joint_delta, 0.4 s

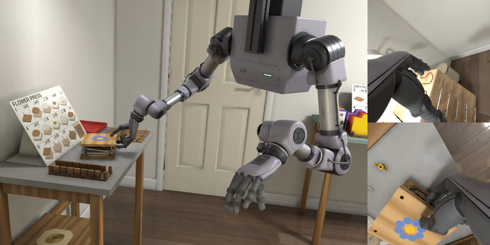R joints -31 50 109 20 -51 -128, 376 -557 76, 83 -39 -40, -36 18 -92, 29, tips 15 29 124, 22 65 126, 5 80 128, -11 40 66, -27 38 59. L joints -14 11 134 0 -69 0, 419 324 180, 23 18 -96, -97 9 -22, 96, tips 15 12 123, 26 -105 124, 5 -106 125, -16 -106 122, -40 -102 103. Torso joints 545. Base. Camera 1008 841 606, -57 -77 -28, -81 58 6

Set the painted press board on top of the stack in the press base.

R537524500612419447493t500499500i500500499m500486498r500501499l500500500 L499501500500501501500 B500500500
